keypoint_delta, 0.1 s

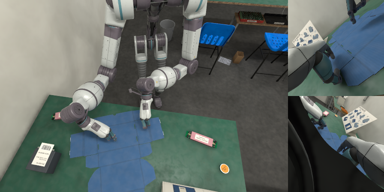R -238 862 244, 0 100 0, 87 0 -50, 70, tips 21 -4 153, 22 119 155, 9 54 93. L -1 916 339, 12 97 -20, 1 20 98, 28, tips 24 -25 134, 24 -92 135, 8 -55 93. Base. Camera 930, -2 86 50, 100 2 0

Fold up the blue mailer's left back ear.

R500500501497499501504499497t500500500m500500500 L509488487498499497489502506t500500499i500500500m500501499 B500500500
